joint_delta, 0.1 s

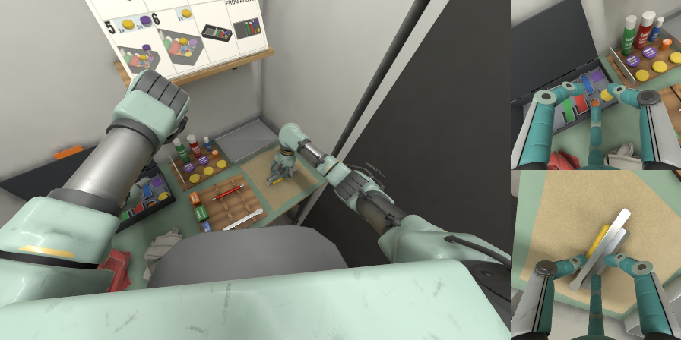R joints 45 18 -48 69 79 -112 42, 552 -171 846, 0 0 -100, 88 48 0, 32, tips 0 -24 147, 20 12 147, -21 12 147. L joints 93 -14 140 140 26 -109 7, 431 369 1014, 74 21 -65, 42 -89 20, 39, tips 0 28 147, 24 -14 146, -24 -14 146. Torso joints 509. Base. Head -5 55. Camera 99 -7 1532, 57 -5 -82, -9 -100 0

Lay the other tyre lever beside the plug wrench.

R491504492555524461561504t500498500i502501500m498501500 Lt500500500i500500500m501500500 B500500500
